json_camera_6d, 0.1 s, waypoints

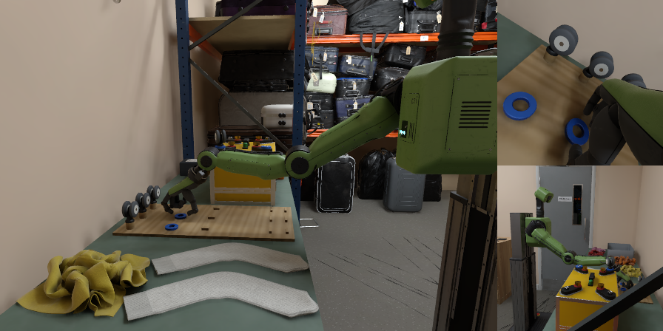R -229 167 1030, 1 98 21, -97 -4 22, 32, tips 16 14 108, 16 79 109, 6 43 74, -10 40 66. Base. Camera 391, 0 -98 -20
{"arm": {"position": [-0.229, 0.167, 1.030], "rotation": [-0.226, 0.202, -0.953, -0.974, -0.040, 0.223], "gripper": 0.032, "thumb": [0.016, 0.014, 0.108], "index": [0.016, 0.079, 0.109], "middle": [0.006, 0.043, 0.074], "ring": [-0.010, 0.040, 0.066]}, "base": [0.000, 0.000, 0.000]}

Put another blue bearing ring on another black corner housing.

{"arm": {"position": [-0.229, 0.179, 1.033], "rotation": [-0.225, 0.200, -0.954, -0.974, -0.041, 0.221], "gripper": 0.032, "thumb": [0.016, 0.014, 0.108], "index": [0.016, 0.078, 0.108], "middle": [0.006, 0.044, 0.075], "ring": [-0.010, 0.040, 0.066]}, "base": [0.000, 0.000, 0.000]}
